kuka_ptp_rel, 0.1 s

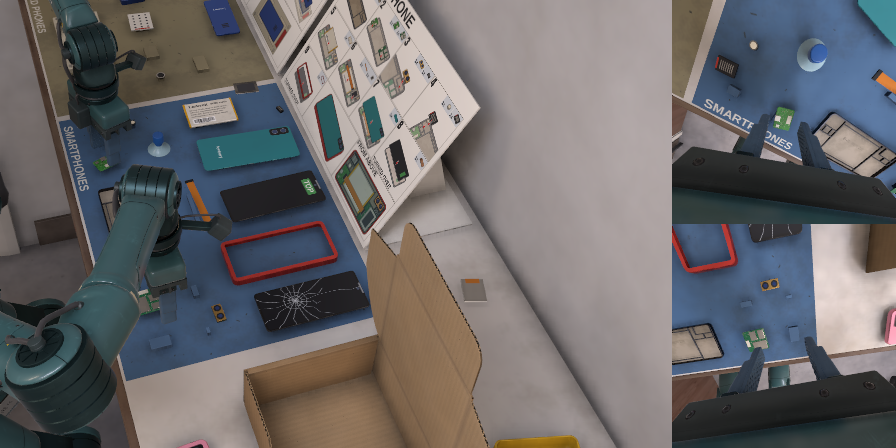R joints 137 54 -123 128 -65 80 -119, 336 -211 87, 0 -1 -100, 7 -100 1, 57. L joints 124 42 -117 130 -72 73 -81, 325 144 40, -1 0 -100, 34 -94 0, 40. Torso joints 248. Base. Camera 210 -1015 1151, 28 60 -75, 94 -35 8

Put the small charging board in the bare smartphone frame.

L: PTP_REL {A1 -0.99, A2 -0.13, A3 -0.55, A4 0.06, A5 -1.10, A6 -0.63, A7 0.06}
